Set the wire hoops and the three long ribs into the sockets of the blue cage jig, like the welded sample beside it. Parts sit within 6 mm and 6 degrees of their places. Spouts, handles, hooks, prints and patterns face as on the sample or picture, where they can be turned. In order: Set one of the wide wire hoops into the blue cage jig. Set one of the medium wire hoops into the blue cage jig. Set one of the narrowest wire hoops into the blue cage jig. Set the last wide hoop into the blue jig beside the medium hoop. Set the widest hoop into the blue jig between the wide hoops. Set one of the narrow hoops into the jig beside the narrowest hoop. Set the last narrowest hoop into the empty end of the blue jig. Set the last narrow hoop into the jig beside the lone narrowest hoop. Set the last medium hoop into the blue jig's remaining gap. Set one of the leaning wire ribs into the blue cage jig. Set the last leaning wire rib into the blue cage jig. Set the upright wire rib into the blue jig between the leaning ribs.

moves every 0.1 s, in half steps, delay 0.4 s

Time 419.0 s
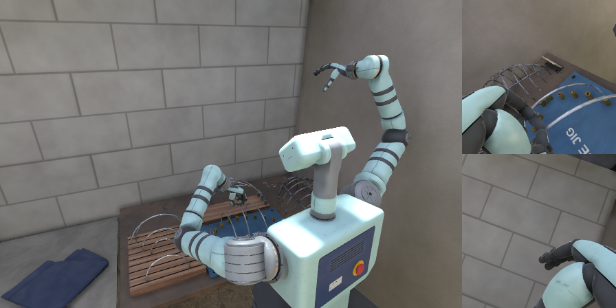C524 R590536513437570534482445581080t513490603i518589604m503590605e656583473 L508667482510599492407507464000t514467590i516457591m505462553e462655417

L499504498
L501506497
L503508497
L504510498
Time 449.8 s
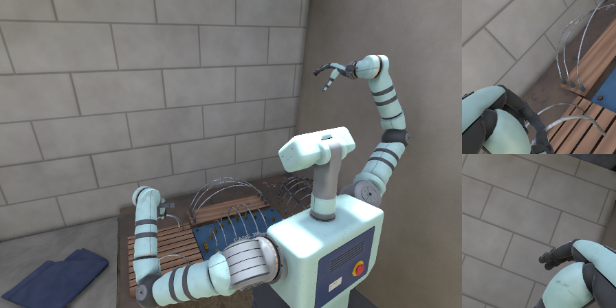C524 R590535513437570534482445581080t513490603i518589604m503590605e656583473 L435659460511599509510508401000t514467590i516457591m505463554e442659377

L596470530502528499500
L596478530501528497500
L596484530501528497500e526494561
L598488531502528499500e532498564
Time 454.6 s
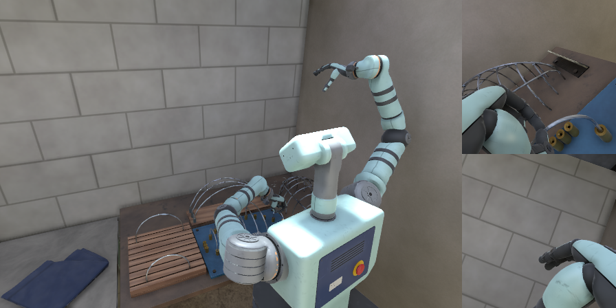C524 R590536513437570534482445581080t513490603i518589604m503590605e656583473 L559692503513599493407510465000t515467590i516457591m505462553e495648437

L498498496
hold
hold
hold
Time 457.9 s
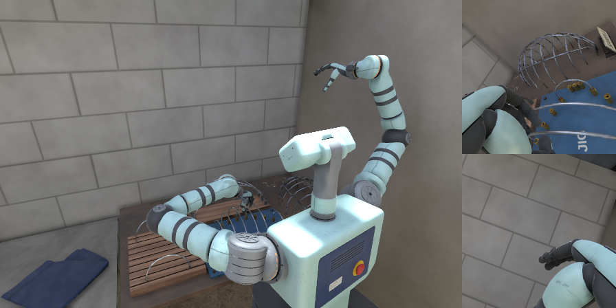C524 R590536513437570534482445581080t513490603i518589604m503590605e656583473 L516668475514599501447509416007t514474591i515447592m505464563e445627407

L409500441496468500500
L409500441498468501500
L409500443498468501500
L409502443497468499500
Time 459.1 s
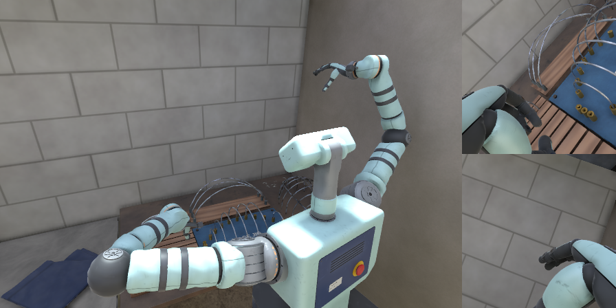C524 R590535513437570534482445581080t513490603i518589604m503590605e656583473 L456670437512599508519505402007t514474591i515447592m505464563e438610343

L472540482
L490538493
L499530498
L502518499
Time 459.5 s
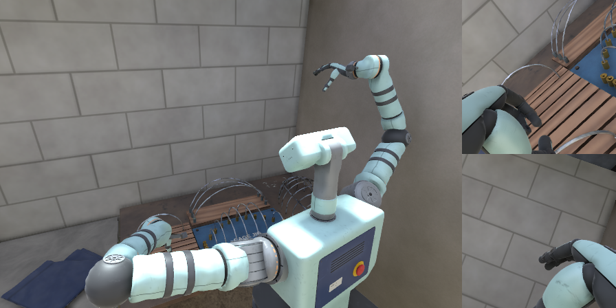C524 R590535513437570534482445581080t513490603i518589604m503590605e656583473 L441676427511599509535504407007t514474591i515447592m505464563e443605334

L502508499
hold
L503496497500498500500
hold
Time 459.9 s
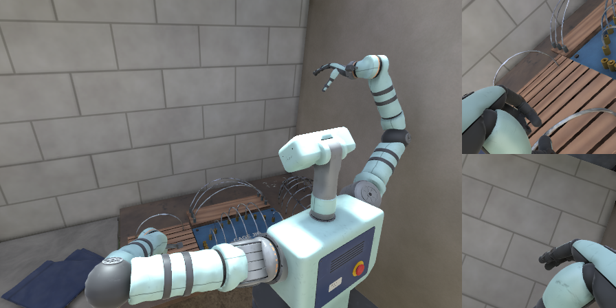C524 R590535513437570534482445581080t513490603i518589604m503590605e656583473 L438684426511599508535504407007t514474591i515447592m505464563e442608334

hold
L500498500
hold
L502498499t500496500i500505500
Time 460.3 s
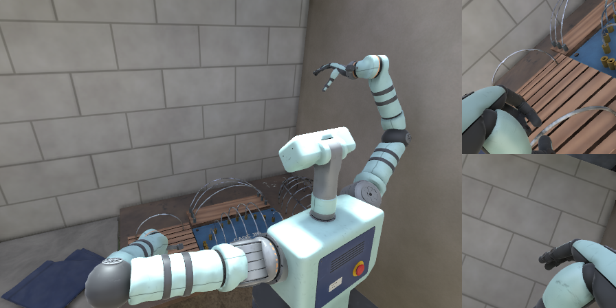C524 R590535513437570534482445581080t513490603i518589604m503590605e656583473 L438685426511599509536504407007t514474591i515447592m505464563e442608335

hold
L502500499499502503500i500505500
Lt500497500i500505500
L502498499500500500500i500505500
Lt500497500i501505500
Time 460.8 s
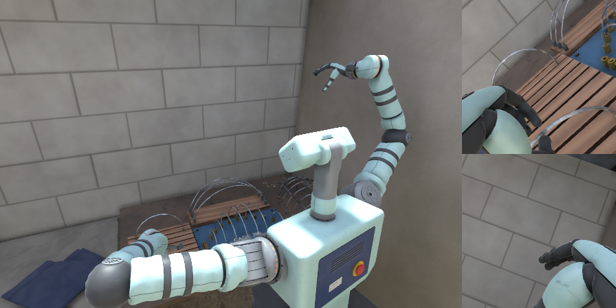C524 R590535513437570534482445581080t513490603i518589604m503590605e656583473 L438685426511599509536504407006t514474591i515447592m505464563e442609335

Lt500497499i500504499
Lt501497498i501504498
Lt502490493i502510493m500500498
Lt503484489i504516488m500500497
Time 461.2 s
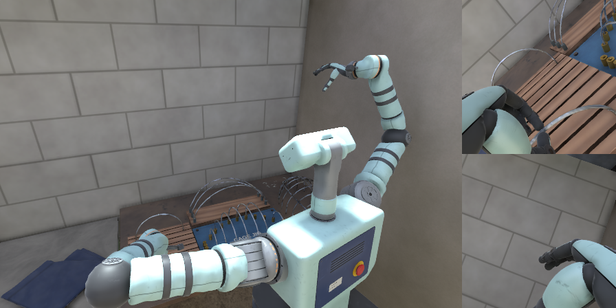C524 R590535513437570534482445581080t513490603i518589604m503590605e656583473 L438686426510599508536504407000t514470591i515454592m505464563e441609335

Lt503482487i504517486
Lt503482489m500500497
Li504516488m500500497
L504498498
Lt503482488m500500497
L502498499
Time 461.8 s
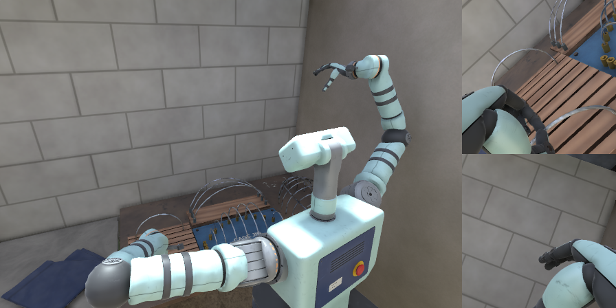C524 R590535513437570534482445581080t513490603i518589604m503590605e656583473 L438685426510599508536504407000t515467589i516457591m505464560e441609335

hold
Li504517487m500500498
L502496499
L502488499
L502476499m500499498
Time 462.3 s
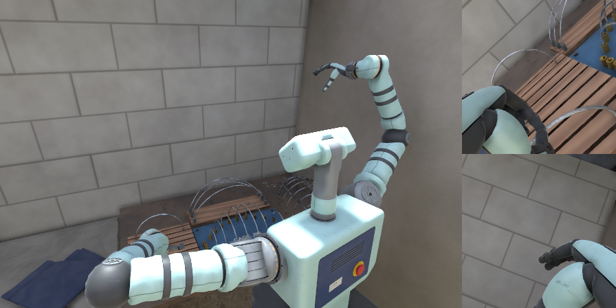C524 R590535513437570534482445581080t513490603i518589604m503590605e656583473 L438685426510599508536504407000t515467590i516457591m505464556e441609335

L501458497
L501442497500504500500
L505426502500514500500
L511412506500522500500
L520404510502526499500
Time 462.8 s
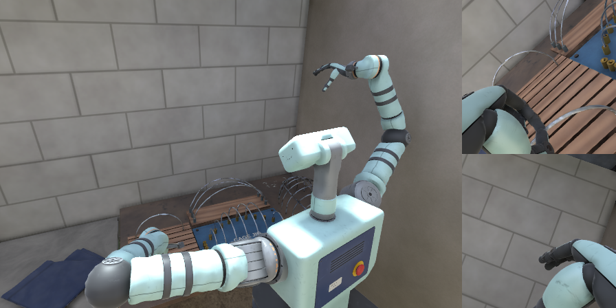C524 R590535513437570534482445581080t513490603i518589604m503590605e656583473 L438683426510599508535504407000t515467590i516457591m505463554e442608335

L533402518502528499500
L546410527500528500500
L558420535500528500500
L569432543501528497500
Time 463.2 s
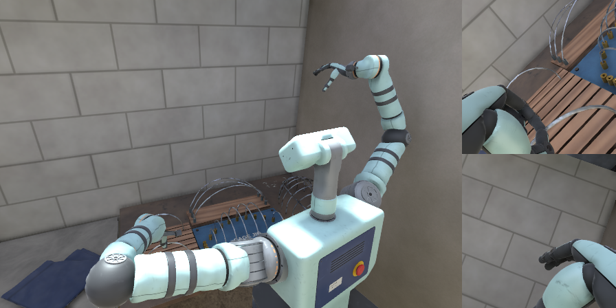C524 R590535513437570534482445581080t513490603i518589604m503590605e656583473 L439668427511599507527504404000t515467590i516457591m505462553e445602332

L575442547501530497500e472510559
L581454551502530499500e472510573
L586464553502528499500
L586474553502528499500
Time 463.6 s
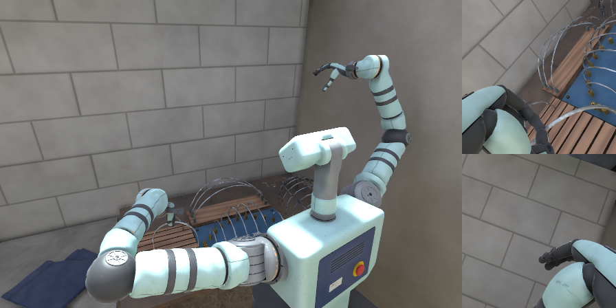C524 R590535513437570534482445581080t513490603i518589604m503590605e656583473 L449648433512599505505504400000t515467590i516457591m505462553e444601334

L589478554502528499500
L589486554502528499500
L589490554501528497500
L589494554501528497500
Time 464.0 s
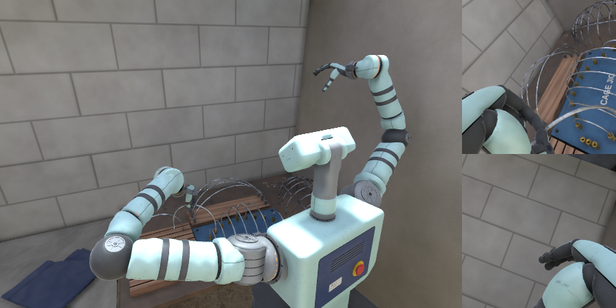C524 R590535513438570534482445581080t513490603i518589604m503590605e656583473 L468638446513599502480505402000t515467590i516457591m505462553e436605355

L589496554502528499500
L589498554504528498500
L589498554504528498500
L587500554502528499500
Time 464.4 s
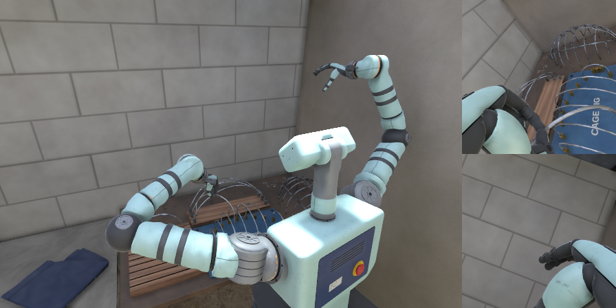C524 R590535513438570534482445581080t513490603i518589604m503590605e656583473 L485635457514599500462505408000t515467590i516457591m505462553e435607373

L587504554502528499500
L586510553504528498500
L586516553504528498500
L584522552501528497500
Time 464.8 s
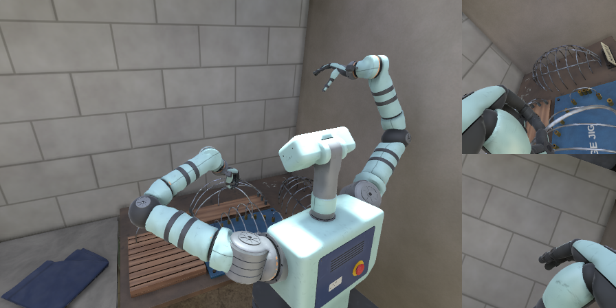C524 R590535513437570534482445581080t513490603i518589604m503590605e656583473 L505635470514599497443506418000t515467590i516457591m505462553e441609396

L581530551501528497500
L576540549504528498500
L572552546504528498500
L562566539504526498500
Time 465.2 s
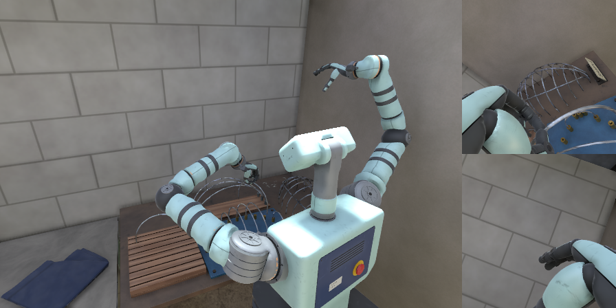C524 R590536513437570534482445581080t513490603i518589604m503590605e656583473 L527639484513599494424506435000t515467590i516457591m505462553e458614422

L547578531502524499500
L532584521502520499500
L517586512504512498500e536552510
L504574505e516542501
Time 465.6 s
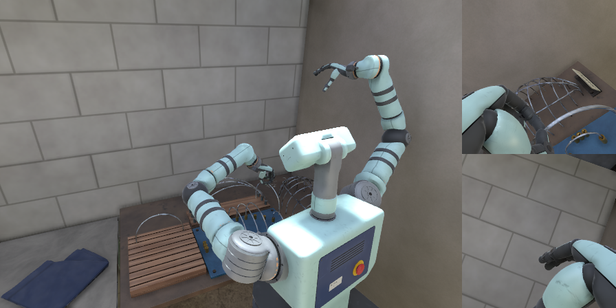C524 R590536513437570534482445581080t513490603i518589604m503590605e656583473 L542647494513599491413507451000t515467590i516457591m505462553e472620432

L499558498502500499500
L498540496
L498526496500500500500
L499512498
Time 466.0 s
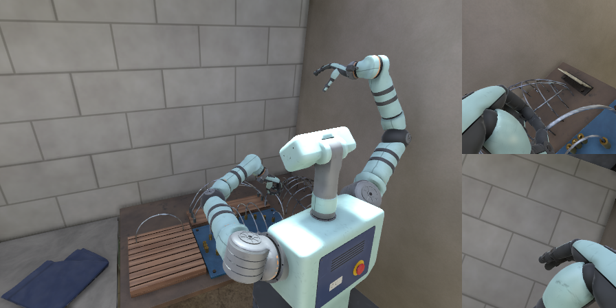C524 R590536513437570534482445581080t513490603i518589604m503590605e656583473 L551666500512599490407508465000t515467590i516457591m505462553e484632437

hold
L498496496
hold
hold
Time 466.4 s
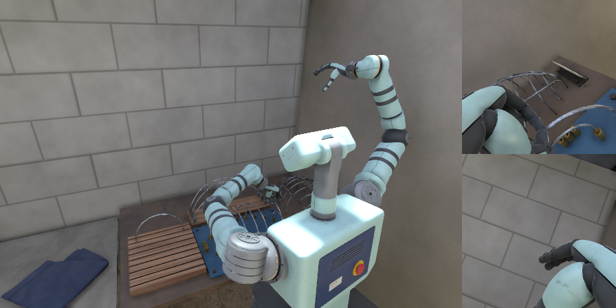C524 R590535513437570534482445581080t513490603i518589604m503590605e656583473 L551677500512599490406508466000t515467590i516457591m505462553e485638436

L498500496503500501500
L498506496503498501500
L497506495503498501500
L498504496503498501500
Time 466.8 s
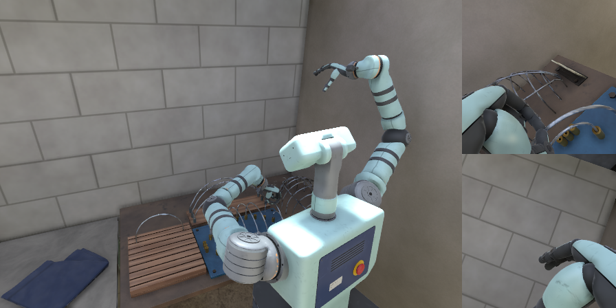C524 R590536513437570534482445581080t513490603i518589604m503590605e656583473 L551677500512599490406508465000t515467590i516457591m505462553e485638436

L498504496
L500504496
L498504496
L499506498
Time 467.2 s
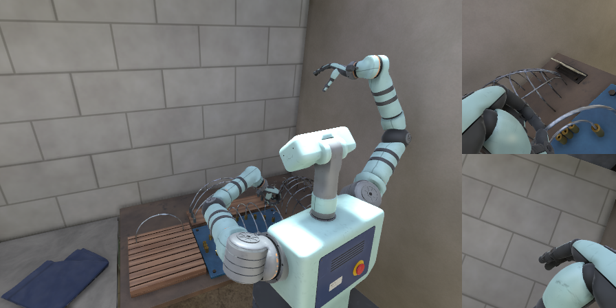C524 R590536513437570534482445581080t513490603i518589604m503590605e656583473 L550678500511599492407508465000t515467590i516457591m505462553e484639436

L499508498
L501510497
L501512497
L500514496
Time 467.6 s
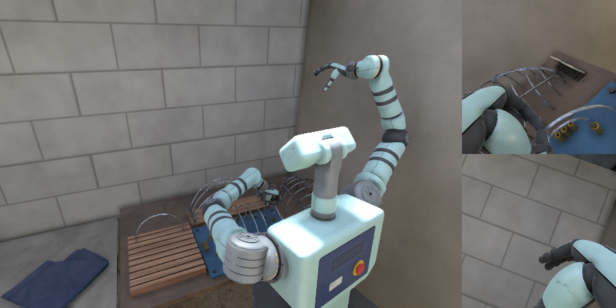C524 R590536513437570534482445581080t513490603i518589604m503590605e656583473 L550680500511599492407508464000t515467590i516457591m505462553e484640436

L500512496
L500510496
hold
hold
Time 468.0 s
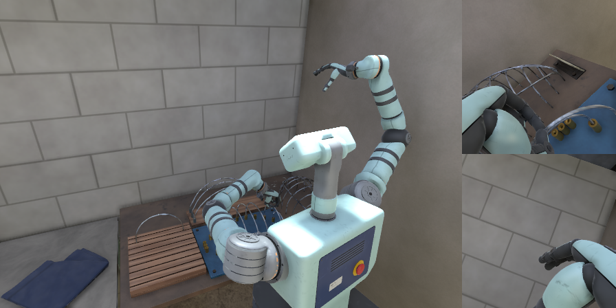C524 R590536513437570534482445581080t513490603i518589604m503590605e656583473 L551683500511599492407508464000t515467590i516457591m505462553e485642435

hold
hold
hold
L497496497
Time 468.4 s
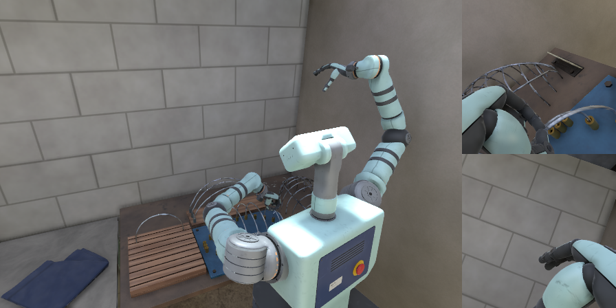C524 R590536513437570534482445581080t513490603i518589604m503590605e656583473 L551686500511599492407508464000t515467590i516457591m505462553e485643435

L496496495
hold
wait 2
Lt502491495i502509494
L501498497t500500499i500501500
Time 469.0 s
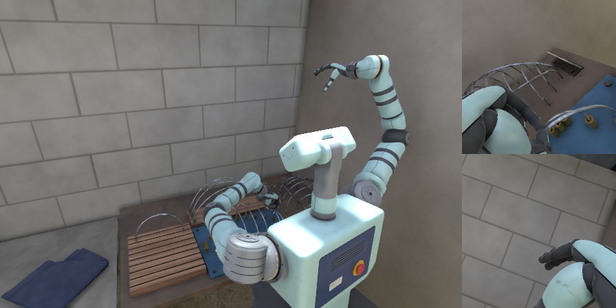C524 R590536513437570534482445581080t513490603i518589604m503590605e656583473 L550686500511599492407508464000t515467590i516457591m505462553e484643435

Lt500501500i500499500
L498498496t500502500i500498500
L498498496t500502500i500498500
Lt500503500i500497500
L500494496t500508502i499491500m500501504
L498490496t500506500i499492500m500501506
L498480496t500503500m500501507
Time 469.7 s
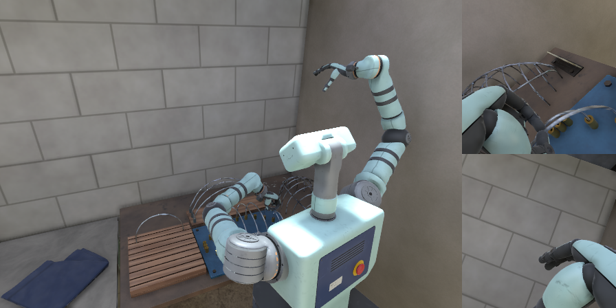C524 R590536513437570534482445581080t513490603i518589604m503590605e656583473 L550686500511599492407508464000t515469590i516455592m505462553e484643435

L496468495i499498500m500500505
L482450495500492500500t500499500m500500504
L465438492500482500500
L439442487499474503500e435458479
